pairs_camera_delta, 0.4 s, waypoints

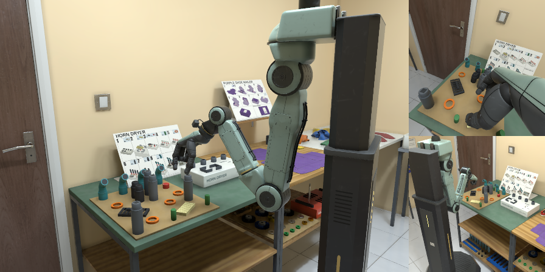R -91 126 1210, -25 97 -5, -65 -13 75, 36, tips 19 18 149, 20 94 150, 8 53 89, -13 48 79. Base. Camera 584, -2 -98 -21

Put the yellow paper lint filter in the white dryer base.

position x=+72 y=-10 z=+135 rotation rx=-7.0 ry=+6.6 rz=+7.3 grip=+1 thumb thumb_x=+0 thumb_y=+1 thumb_z=+0 index index_x=+0 index_y=+0 index_z=+0 middle middle_x=+0 middle_y=+0 middle_z=+0 ring ring_x=+0 ring_y=+0 ring_z=+1 | base forward=+0 left=+0 turn_left=+0.0
